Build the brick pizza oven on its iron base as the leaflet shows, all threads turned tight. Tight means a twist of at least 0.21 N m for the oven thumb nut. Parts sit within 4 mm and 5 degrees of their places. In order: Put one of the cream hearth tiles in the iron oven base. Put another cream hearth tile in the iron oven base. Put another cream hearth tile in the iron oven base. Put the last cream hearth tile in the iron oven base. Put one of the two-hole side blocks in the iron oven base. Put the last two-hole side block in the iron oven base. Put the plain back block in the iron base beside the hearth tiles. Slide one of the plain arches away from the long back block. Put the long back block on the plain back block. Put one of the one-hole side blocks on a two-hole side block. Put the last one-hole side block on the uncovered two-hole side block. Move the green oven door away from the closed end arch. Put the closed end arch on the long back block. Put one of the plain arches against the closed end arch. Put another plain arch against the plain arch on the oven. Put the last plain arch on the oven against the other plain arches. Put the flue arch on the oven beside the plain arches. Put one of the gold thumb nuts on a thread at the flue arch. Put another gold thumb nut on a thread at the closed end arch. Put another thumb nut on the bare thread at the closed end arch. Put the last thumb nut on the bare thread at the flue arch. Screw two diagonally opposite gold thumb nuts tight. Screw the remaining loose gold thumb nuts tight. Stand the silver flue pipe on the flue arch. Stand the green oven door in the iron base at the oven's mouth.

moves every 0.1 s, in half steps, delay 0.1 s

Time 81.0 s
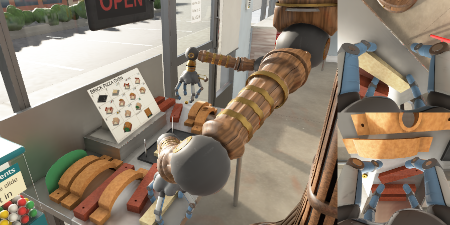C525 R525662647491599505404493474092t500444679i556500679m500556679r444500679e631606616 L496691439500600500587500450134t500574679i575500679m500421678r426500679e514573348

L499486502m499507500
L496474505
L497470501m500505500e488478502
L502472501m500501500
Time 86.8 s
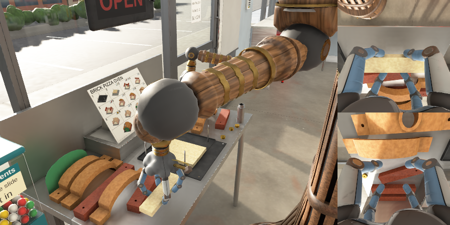C525 R525662647491599505404493474092t500444679i556500679m500556679r444500679e631606616 L487672444496600502527503404076t500551678i549502678m499455678r455499678e500548355

Re493498501 L517418551500480500500e477470529
L526442576499472497500e463502551
Re497498501 L530464591499466497500i486495496r515505495e453526569
L533482597500464500500e453542580
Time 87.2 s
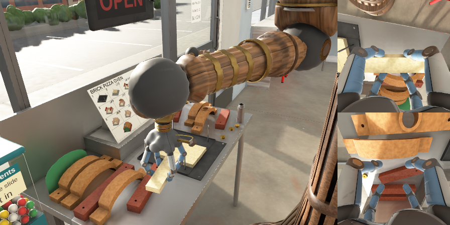C525 R525662647491599505404493474092t500444679i556500679m500556679r444500679e631606616 L491656457497600501544502410076t500551678i549502678m499455678r455499678e496540360

L533492595500464500500e456546583
L532496592501464498500m504514496r515506495e461548586
L532496592500464500500e465548587
L530496591502464501500i485494496m505514496r515507495e471546592
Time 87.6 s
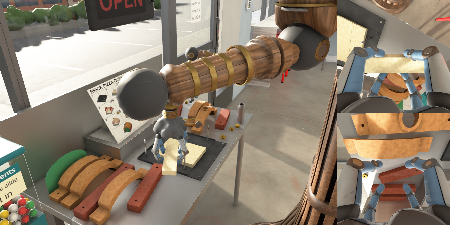C525 R525662647491599505404493474092t500444679i556500679m500556679r444500679e631606616 L497655478498600500567501426076t500551678i549501678m499455678r455499678e486549378

L531498590502464501500e476542596
L531498590502464501500e481540596
L532496592502464501500e486542594
L530496591500464500500e490538598
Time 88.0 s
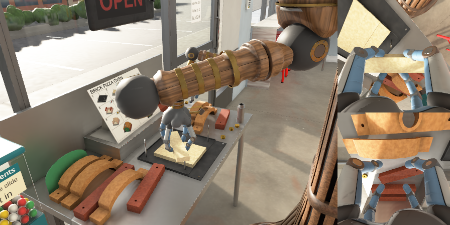C525 R525662647491599505404493474092t500444679i556500679m500556679r444500679e632606616 L505655501497600499587502451076t500551678i549501678m499455678r455499678e480561404

L531496590500464500500e495534598
L531496590502464501500e500532596
L531496590502466501500i485493495m506514495r515508495e505530596
L531496590502466501500e509526595
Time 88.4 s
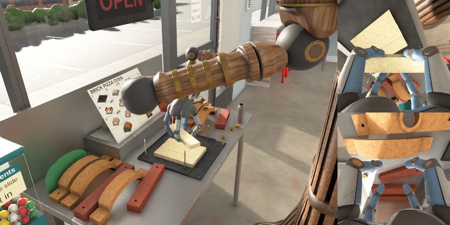C525 R525662647491599505404493474092t500444679i556500679m500556679r444500679e632606616 L511655522498600497597501477076t500551678i549501678m499455678r455499678e480568426

L531496590502464501500e514522595
L531498590501464503500e519522597
L530500591501464503500e524520597
L530508591502466501500e529520595
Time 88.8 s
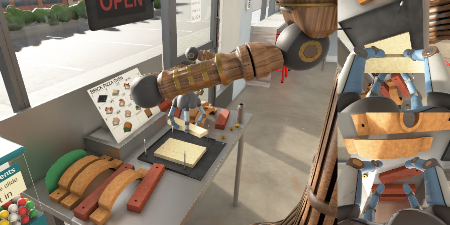C525 R525662647491599505404493474092t500444679i556500679m500556679r444500679e632606616 L517655540498600497600502502076t500551678i549501678m499455678r455499678e482572442

L530522591502470501500m507514495r515509495e535524591
L527546575502476501500e539536576
L516572548504484502500e535542550
L508582523504492502500e528542525
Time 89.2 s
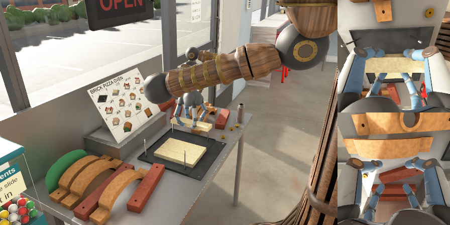C525 R525662648491599505404493474092t500444679i556500679m500556679r444500679e632606616 L523666560499600495597502524076t500551678i549501678m499455678r455500678e492580465

L502576505e522538509
L500562496i485492495m508514495r515509495e516530503
L501548494e513522501
L500528496
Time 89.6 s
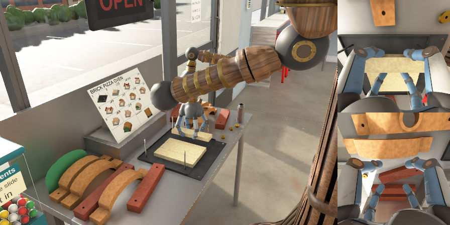C525 R525662647491599505404493474092t500444679i556500679m500556679r444500679e632606616 L524680561499600496597502526076t500551678i549501678m499455678r455500678e495586466

hold
hold
hold
Lm509514495r515510495
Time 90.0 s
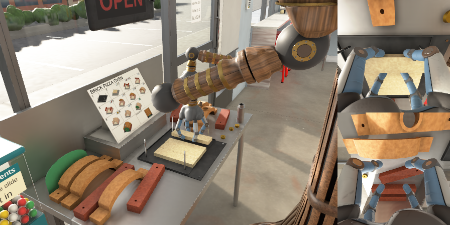C525 R525662647491599505404493474092t500444679i556500679m500556679r444500679e632606616 L523683561498600497597502525076t500551678i549501678m499455678r455500678e496588466

hold
L499494497
hold
L500496496
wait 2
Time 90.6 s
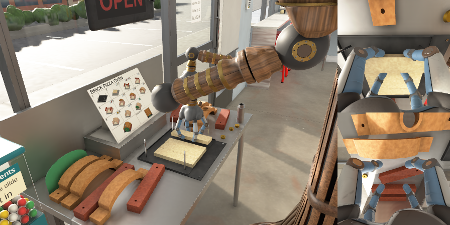C525 R525662647491599505404493474092t500444679i556500679m500556679r444500679e632606616 L523683560498600497597502525076t500551678i549501678m499455678r455500678e496588465

L502496501i485491494m510514495r515510494
L505496504502500501500
L506496507
L504498506503500499500
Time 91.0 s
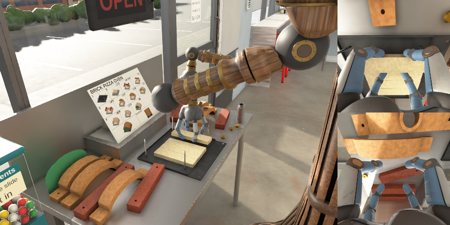C525 R525662647491599505404493474092t500444679i556500679m500556679r444500679e632606616 L524683561498600497597503525076t500551678i549501678m499455678r455500678e496588466

L505498504
L505500504503500499500
L504508502
L501516498
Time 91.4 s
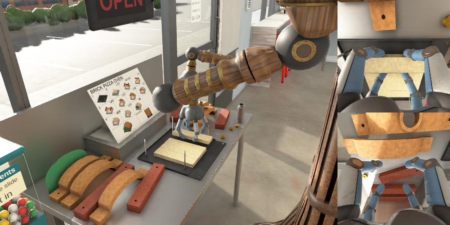C525 R525662647491599505404493474092t500444679i556500679m500556679r444500679e632606616 L524684563499600499597501525076t500551678i549501678m499455678r455500678e497589466

L502516496
L502512496
L501510498
L501510498t500492497i488493496m507511496r512507496e503500508
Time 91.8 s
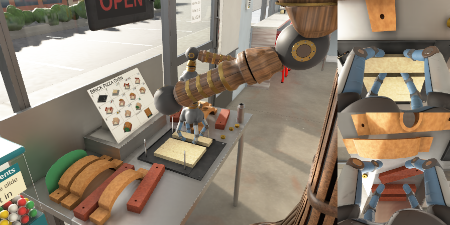C525 R525662647491599505404493474092t500444679i556500679m500556679r444500679e632606616 L525688563499600499597501525076t500551678i549501678m499455678r455500678e498592467

L501504498t500497499i496497499m503504499r504503499
L502498501t500501500i501500500m500499500r499500500
Lt500501500r499500500
L504498502t500502500i502499500m501498500r498501500
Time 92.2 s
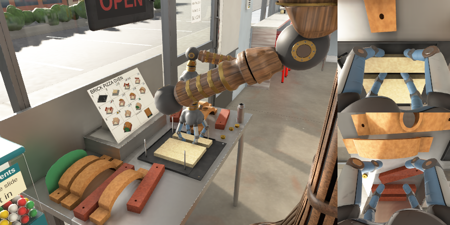C525 R525662647491599505404493474092t500444679i556500679m500556679r444500679e632606616 L525690564499600499597501525078t500552678i550502678m498454678r454499678e498591467

Lt500503500i503499500m501498500r498502500
L503496499499500502500t500503500i504499500m501496500r497502500
L503494499493500506500t500501500r497502500
L504490502485500509500t500499500i501500500r497502500
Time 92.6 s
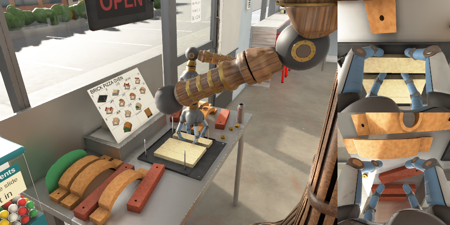C525 R525662647491599505404493474092t500444679i556500679m500556679r444500679e632606616 L525689564498600498597503525085t500555678i554501678m499451678r451499679e499590470

L504488502483500510500i499500500r499501500
L504488502481500509500
L504488502481498509500
L502490501483498510500i500499500m501497500r497500500
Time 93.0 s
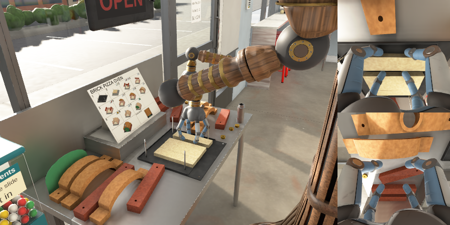C525 R525662648491599505404493474092t500444679i556500679m500556679r444500679e632606616 L525687565491598484596513524085t500554678i554501678m499449678r449500679e504587481

L499494493491500507500t500501500i501499500m501496500
L495498487r497500500
L490498483r498500500e493494495
L491498481i501499500
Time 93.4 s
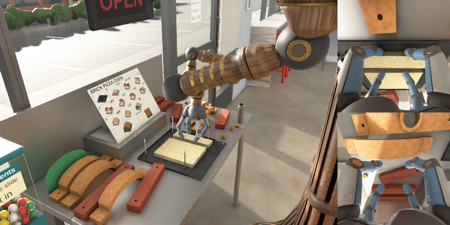C525 R525662647491599505404493474092t500444679i556500679m500556679r444500679e632606616 L525686563487597478596518523090t500555678i555501678m500446678r446500679e504586483

L491500481i500498501
L492500483
L490500483t500500501
L491500481
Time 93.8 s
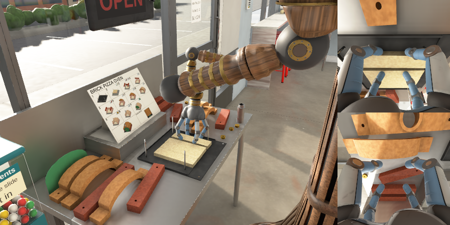C525 R525662647491599505404493474092t500444679i556500679m500556679r444500679e632606616 L523686561487597478596518523090t500555678i556501679m500445678r445500679e503586481

Li499498500
hold
hold
hold
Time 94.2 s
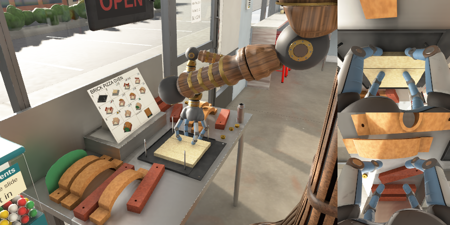C525 R525662647491599505404493474092t500444679i556500679m500556679r444500679e631606616 L522686558487597478596518523090t500555679i555500679m500445678r445500679e502586479

L502496501t500500499
L505492504
L504476502i500501499
L502458496i500501500
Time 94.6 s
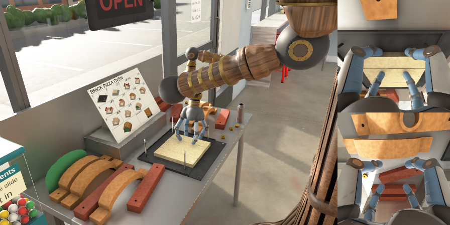C525 R525662647491599505404493474092t500444679i556500679m500556679r444500679e631606616 L522685559487597478596518523090t500555679i555499679m500445678r445500679e502585479

L497438488m500499500e480470496
L494426478e471462486
L485420459e463464465
L480422439501500498500e456468444
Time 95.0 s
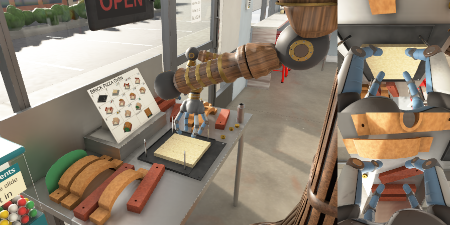C525 R525662647491599505404493474092t500444679i556500679m500556679r444500679e632606616 L521674557487597478596518523091t500555678i555500679m500445678r445500679e497580476

L475434422502500496500e454474424
L471448409503500497500e456480409
L469462406503498497500e461486398
L468472402504498495500e468490393
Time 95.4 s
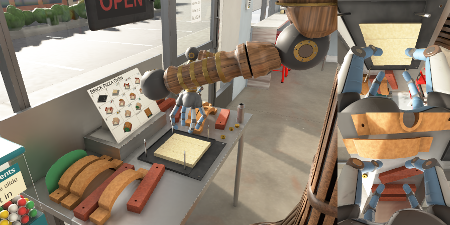C525 R525662647491599505404493474092t500444679i556500679m500556679r444500679e632606616 L515658539488598482596516524091t500555678i555500679m500445678r445500679e485573453

L466478401504500495500e475492387
L467484399504500495500e481492383
L468490397504500495500e489492380
L465494398504500495500e496492378
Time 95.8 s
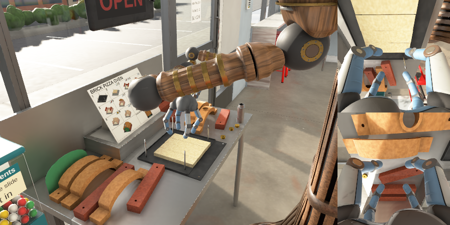C525 R525662647491599505404493474092t500444679i556500679m500556679r444500679e632606616 L509654520491599486596512524091t500555678i555500679m500445678r445500679e481571433

L465496398506498496500e505490378
L467498399506498496500e513492377
L466498401506500496500e521488381
L467502399504500495500e528486379
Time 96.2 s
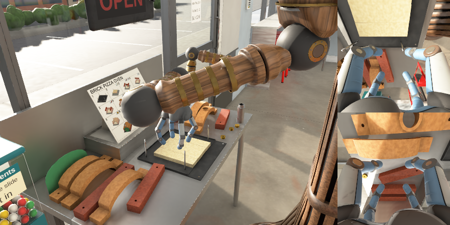C525 R525662647491599505404493474092t500444679i556500679m500556679r444500679e632606616 L502653498494599491596508525091t500555678i555500679m500445678r445500679e482569404

L467502399504500495500e534484384
L467500399506500496500e543482386
L467500399506500496500e550482389
L466502401504500495500e552480398
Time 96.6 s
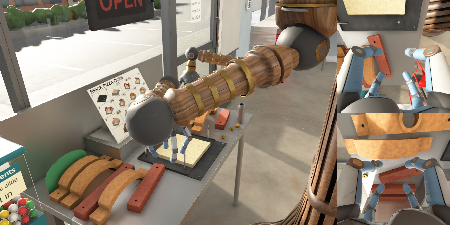C525 R525662647491599505404493474092t500444679i556500679m500556679r444500679e632606616 L493654473497600497597503525091t500555678i555500679m500445678r445500679e494565370

L469504404503500497500e554480410
L471506411503498497500e553484423
L478508430e541490446
L486510452500500500500e524492469
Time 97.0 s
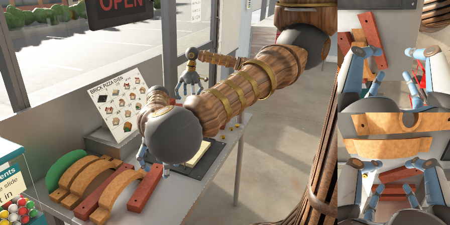C525 R525662647491599505404493474092t500444679i556500679m500556679r444500679e631606616 L486655453500600500597500526091t500555678i555500679m500445678r445500679e506561352

L492506477
hold
hold
hold
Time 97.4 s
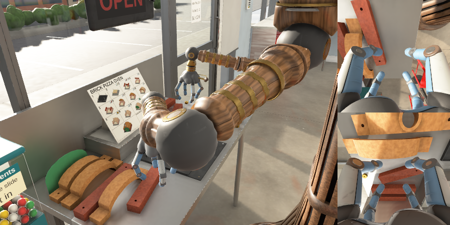C525 R525662647491599505404493474092t500444679i556500679m500556679r444500679e631606616 L485656449500600500597500525091t500555678i555500679m500445678r445500679e507560350

L503498499
hold
L504500500
hold
hold
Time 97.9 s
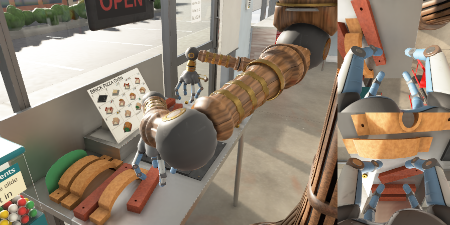C525 R525662647491599505404493474092t500444679i556500679m500556679r444500679e631606616 L485656449500600500597500525091t500555678i555500679m500445678r445500679e507560350

hold
B503500500
B511499500
B521498501
B531496501
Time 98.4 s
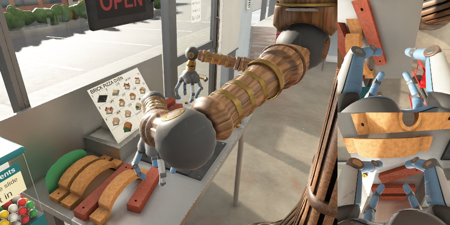C525 R523661648491599505404492474092t500444679i556500679m500556679r444500679e627606619 L483656450500600500597500525091t500555678i555500679m500445678r445500679e503560352

B537496501
B540496501
B538496501
B532496501
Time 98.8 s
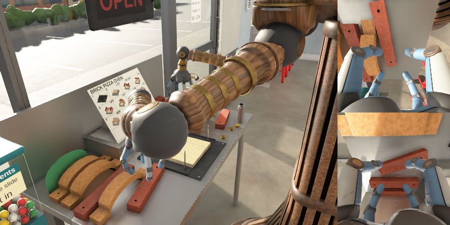C525 R510663657491599505404493474092t500444679i556500679m500556679r444500679e616606626 L471657459500600500597500526091t500555678i555500679m500445678r445500679e493561360

B523497501
B513499500
hold
hold
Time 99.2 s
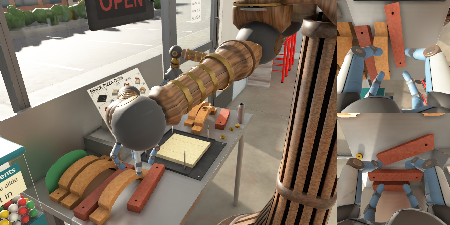C525 R501662664491599505404493474092t500445679i556500679m500556679r444500679e608606633 L462657465500600500597500526091t500555678i555500679m500445678r445500679e485560366

hold
hold
hold
hold
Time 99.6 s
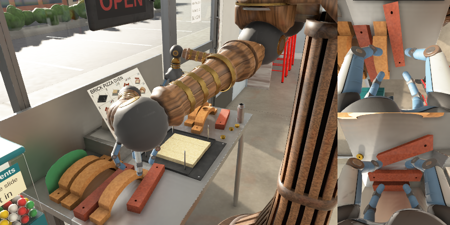C525 R502662663491599505404493474092t500444679i556500679m500556679r444500679e608606633 L463656464500600500597500526091t500555678i555500679m500445678r445500679e485560366

hold
hold
hold
hold
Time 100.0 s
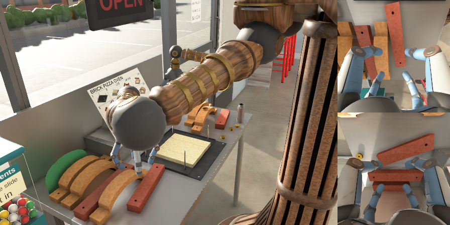C525 R501662664491599505404493474092t500444679i556500679m500556679r444500679e608606633 L462656465500600500597500526091t500555678i555500679m500445678r445500679e485560366

R486498507
R470498515
R453510523
R442526528
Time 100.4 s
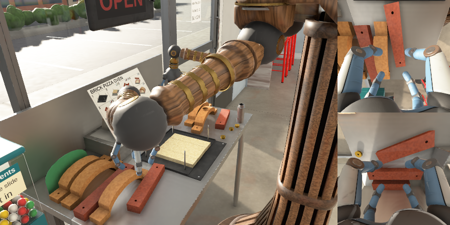C525 R498662665491599505404493474092t500444679i556500679m500556679r444500679e604604633 L462656465500600500597500526091t500555678i555500679m500445678r445500679e485560366

R438542528
R442552528502502501500
R463552519
R485542509
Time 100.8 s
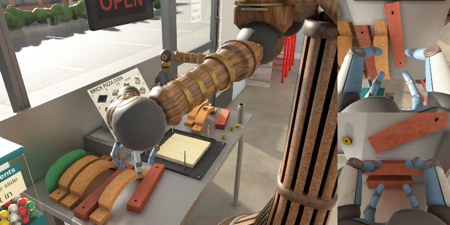C525 R483673672492600504404494474092t500445679i556500679m500556679r444500679e586598631 L462657465500600500597500526091t500555678i555500679m500445678r445500679e485560366

R498522504
hold
R504498500
hold
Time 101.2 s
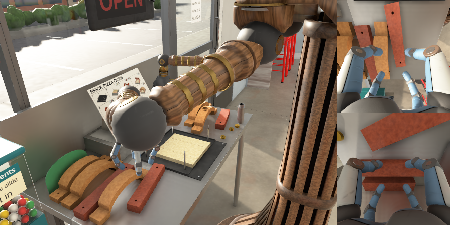C525 R482677673492600505404493475092t500445679i556500679m500556679r444500679e585599630 L462656465500600500597500526091t500555678i555500679m500445678r445500679e485560366

R503502499
R502516501
R503530499
R503534499501500503500e492502494
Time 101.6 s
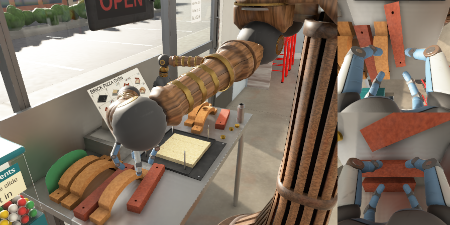C525 R482679673491599505404493475092t500445679i556500679m500556679r444500679e585600630 L462656465500600500597500526091t500555678i555500679m500445678r445500679e485560366

R503530499
R504524500
R503520499
R503512499
